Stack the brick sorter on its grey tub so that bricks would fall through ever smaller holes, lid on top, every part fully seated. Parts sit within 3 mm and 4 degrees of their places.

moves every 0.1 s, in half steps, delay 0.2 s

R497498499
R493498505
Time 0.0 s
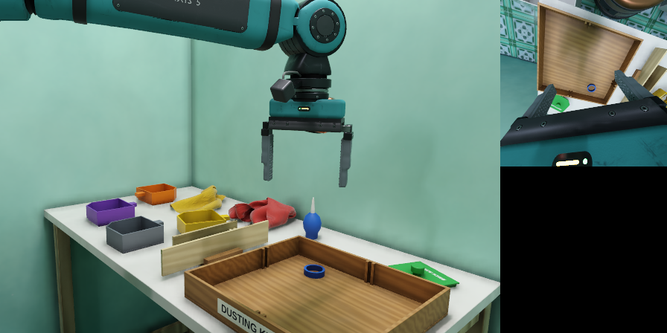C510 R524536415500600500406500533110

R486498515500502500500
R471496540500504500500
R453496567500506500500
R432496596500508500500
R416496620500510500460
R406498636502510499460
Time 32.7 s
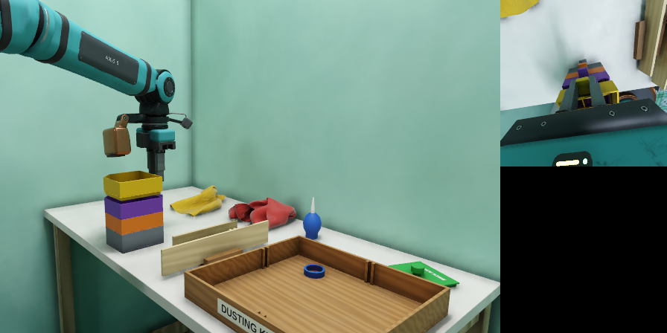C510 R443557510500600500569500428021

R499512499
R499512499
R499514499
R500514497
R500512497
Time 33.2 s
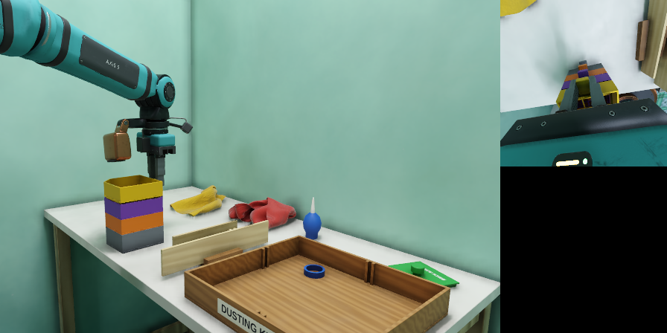C510 R443560510500600500569500428021

R499498499
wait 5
R500498497500500500525
hold
hold
hold
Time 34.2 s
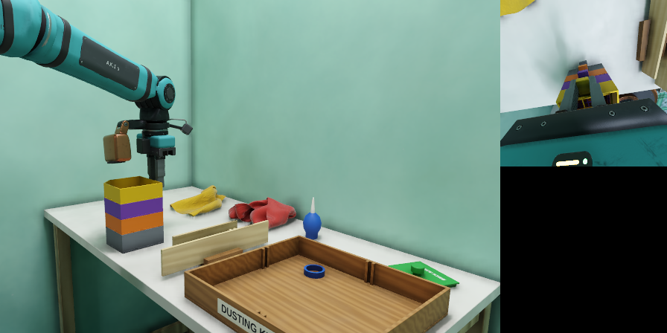C510 R443560510500600500569500428036

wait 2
R499482499
R501466499
R511450494500502500500
R527444487500506500500
R556454476500512500500
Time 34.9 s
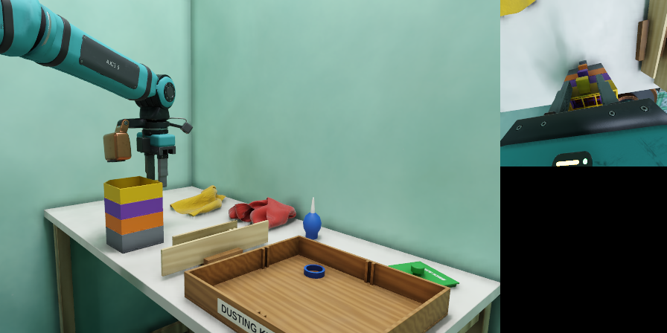C510 R443558510500600500569500428046

R588472462500516500503
R622486449500522500500
R647494437500528500500
R663496432500532500500
R670498429500532500500
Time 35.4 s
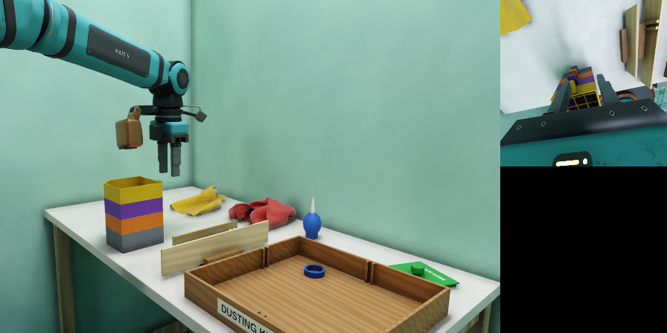C510 R457552505500600500562500422049

R671498429501532498500
R674498428499532497500
R672498426499534497500
R673498428498534499500
R674498427498534499500
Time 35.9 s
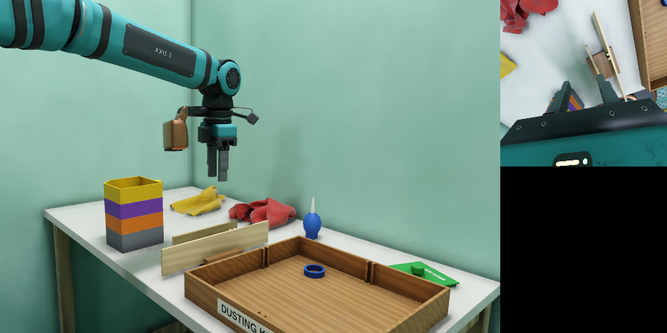C510 R489551492499600500544501410049

R672498429501532498500
R673498427501532498500
R672498428501534498500
R673498429499534498500
R672500428498534498500
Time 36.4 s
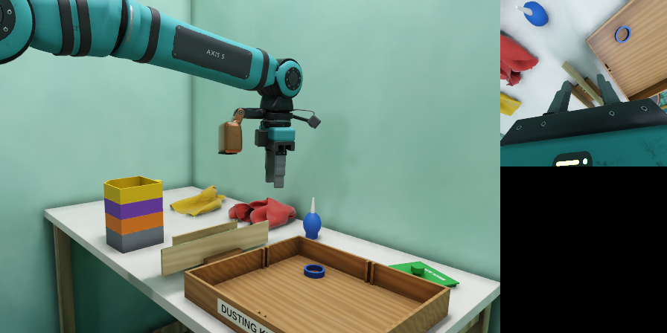C510 R522551478499600501524501403049

R673506429498532498500
R671518428500532498500
R669542430500532498500
R661566433500532498500
R650594438498528498500
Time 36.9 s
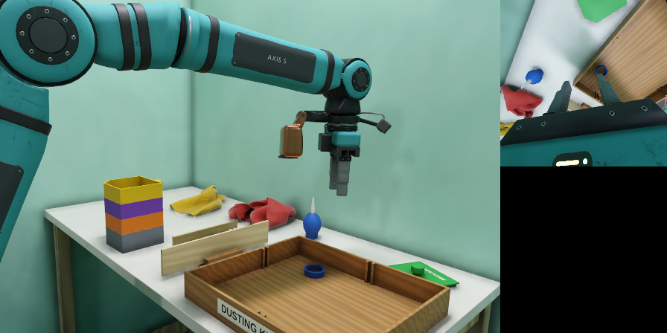C510 R556553465499600500502500400049

R636614442498526498500
R613624453500522498500
R590620462500518498500
R559598473
R532570484
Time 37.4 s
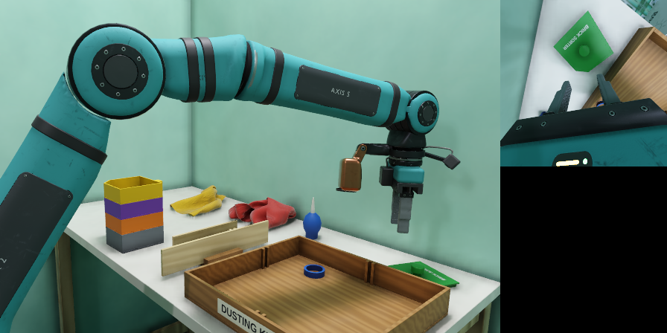C510 R583572454500600500484500401049

R513540492
R504518497500502500500
hold
hold
hold
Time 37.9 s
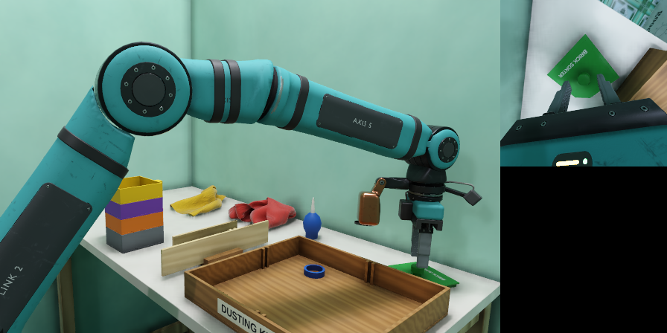C510 R589584452500600500481500402049

hold
hold
hold
R496496499
hold
R496494499
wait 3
R498498500
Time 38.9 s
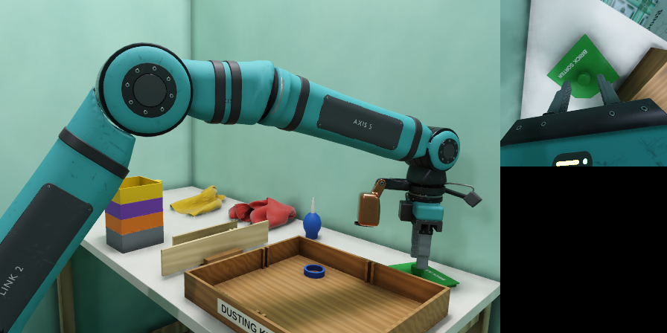C510 R589584452500600500480500402049

R498500500
R498504500
R498508498
R498510498
R498510498
R498510498
R498510498
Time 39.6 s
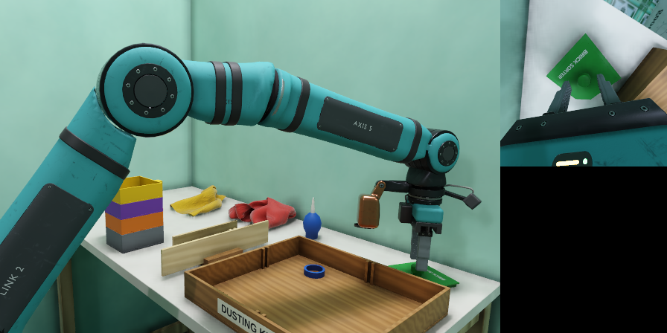C510 R589586452500600500480500402049

R498510498
R498508498
R498508498
hold
R498502500
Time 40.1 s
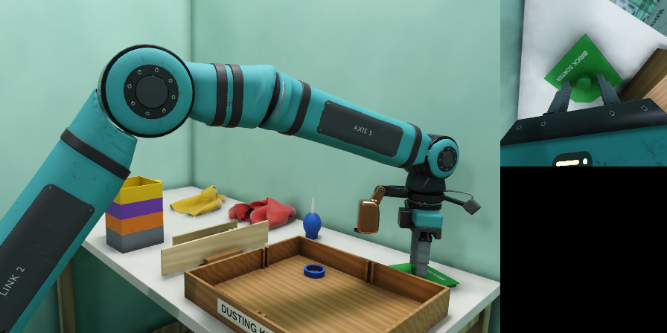C510 R589588452500600500480500402049

hold
R498498500500500500460
R498498498500500500460
R498496498500500500463
hold
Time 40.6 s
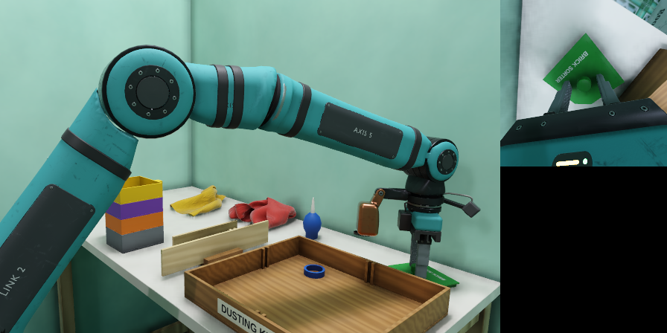C510 R589589452500600500480500402027

hold
hold
R498482498
R498462498
R498424498
R494390501
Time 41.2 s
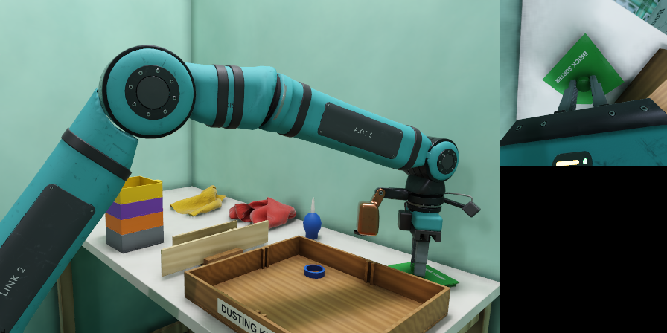C510 R589588452499600500480500402024

R478358504500498500500
R457340511500496500500
R426338519500494500500
R397348528500492500500
R368376537500490500500
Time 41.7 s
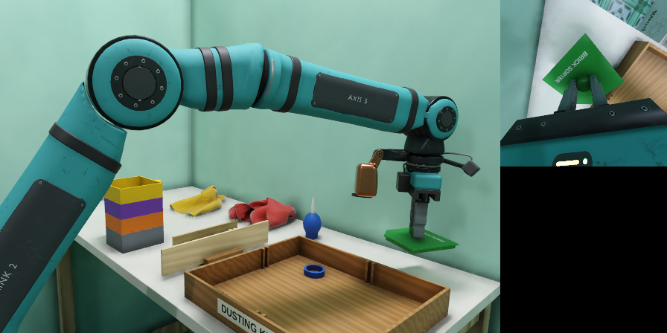C510 R584563453499600500482500402024

R349406543500488500500
R335440545500488500500
R327466547500486500500
R323484549502486502500
R322492550502486502500
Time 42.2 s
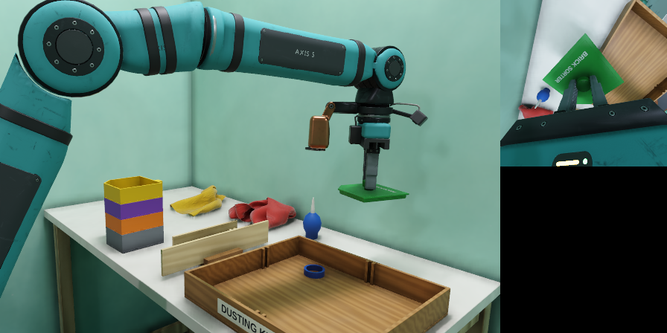C510 R556546461500600499489499401024

R322496548502486502500
R323498549500486500500
R322498550500486500500
R322496548500486502500
R321496549500486502500
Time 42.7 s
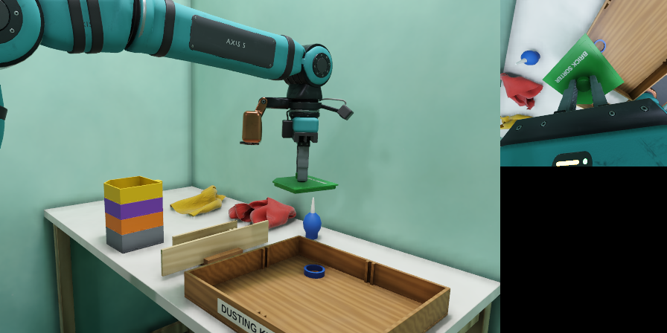C510 R523546471500600500498500400024

R322496550500486502500
R323498551500486502500
R322498549502486502500
R323498548502486502500
R322496549502486500500
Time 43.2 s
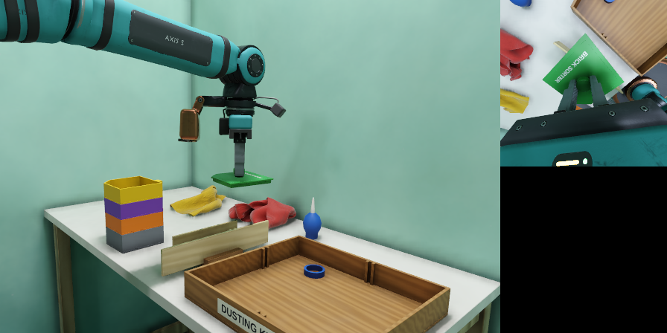C510 R489546481500600499507499400024

R323496550500486500500
R321496550500486502500
R322498550500486502500
R327498549502486502500
R342498545502488502500
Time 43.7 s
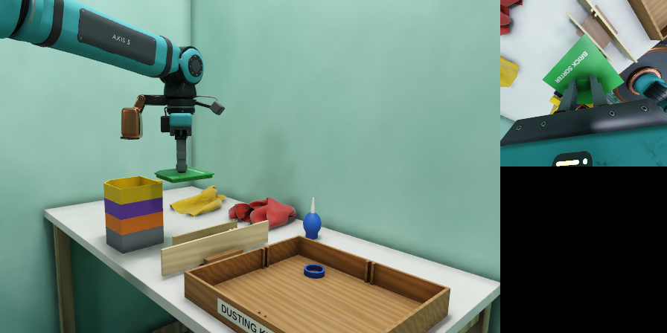C510 R456546490500600499517499401024

R365502538502490502500
R401510527
R435516519
R465516510500496502500
R485510505500498500500
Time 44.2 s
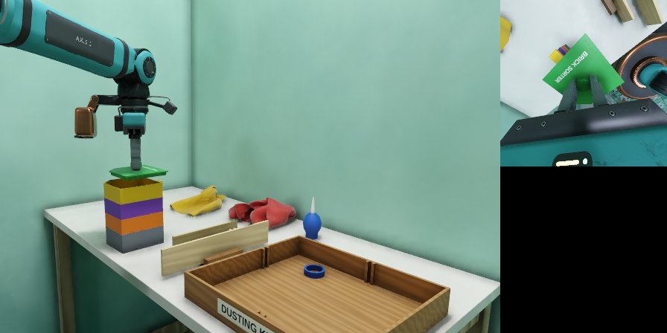C510 R432547497500600500522500403024

hold
hold
hold
hold
hold
hold
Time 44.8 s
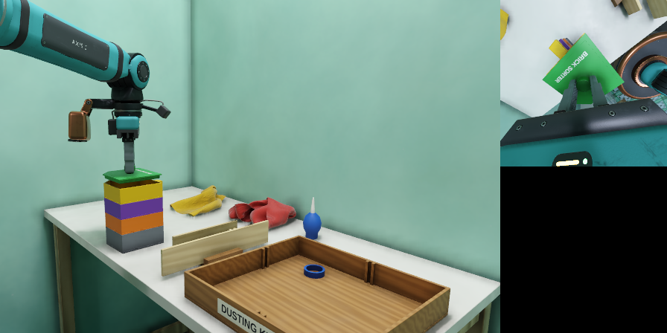C510 R430549498500600500523500403024

R500498498
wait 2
R500500498
R500504498
R500510498502500500500
R500512498
R500512498
R500512498
R500512498
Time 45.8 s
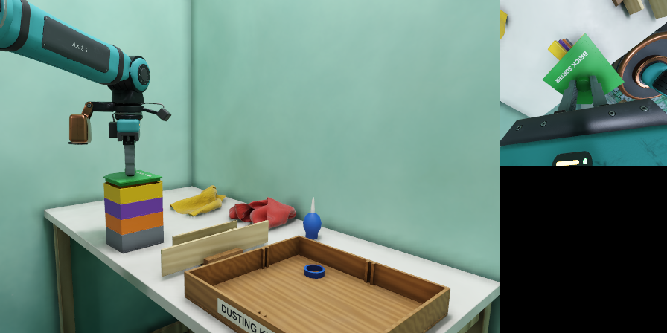C510 R430551498500600500523500403024

R500514498
R499514498
R499514498
R499512498
R500498498
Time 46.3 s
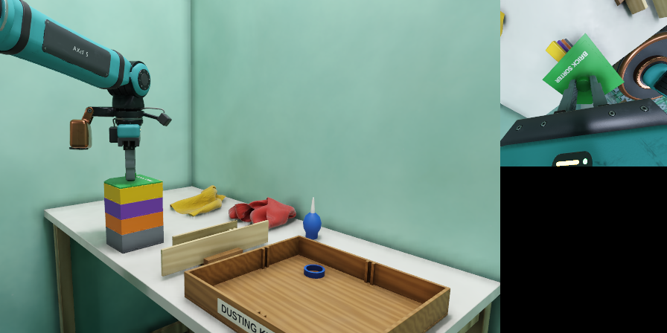C510 R430553498500600500523500403024

hold
hold
hold
R499498498
hold
R499498498500500500525
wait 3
R500496500500500500540
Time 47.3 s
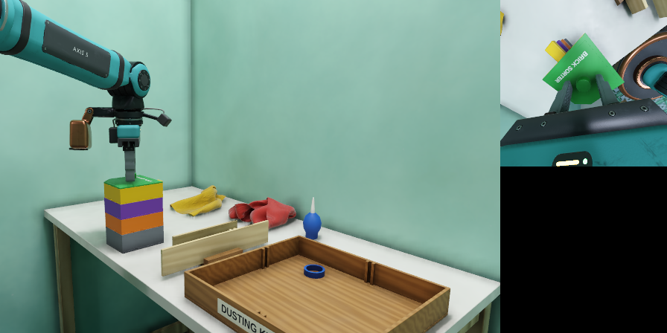C510 R430553498500600500523500403049

R500486500500500500540
R498472500500500500540
R499446498
R499420498
R500400498
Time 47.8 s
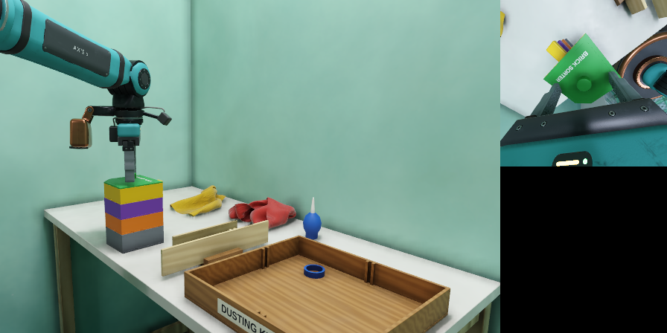C510 R430551498500600500523500403106

R500396498
R500412498
R500434498
R499460498
hold
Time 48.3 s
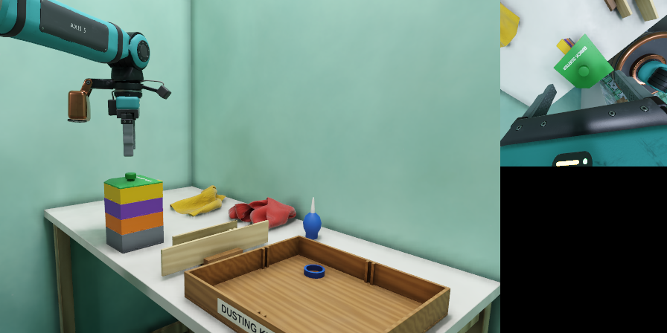C510 R430534498500600500523500403110

hold
hold
hold
hold
hold
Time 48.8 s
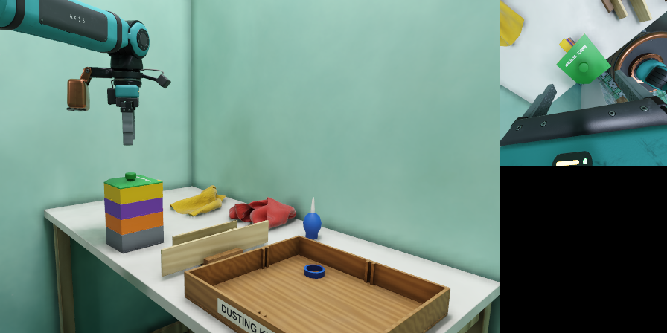C510 R430531498500600500523500403110

hold
hold
hold
hold
hold
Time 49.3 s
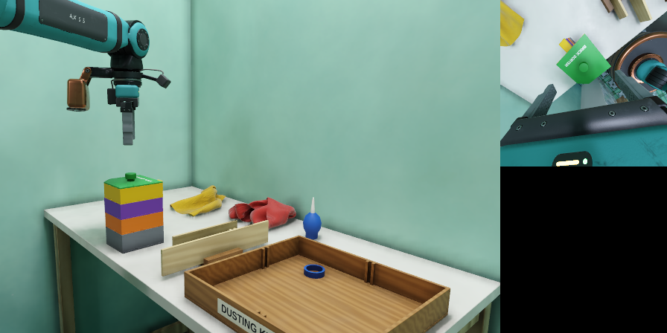C510 R430531498500600500523500403110

hold
hold
hold
hold
hold
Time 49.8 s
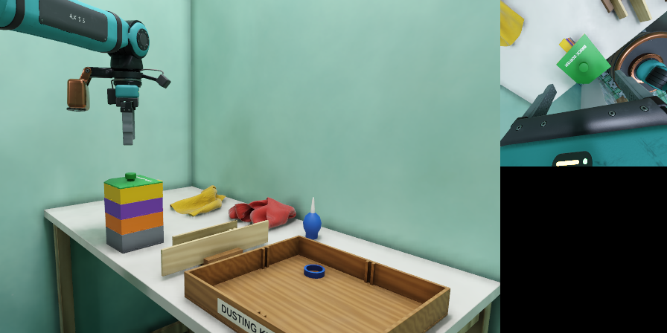C510 R430531498500600500523500403110

done
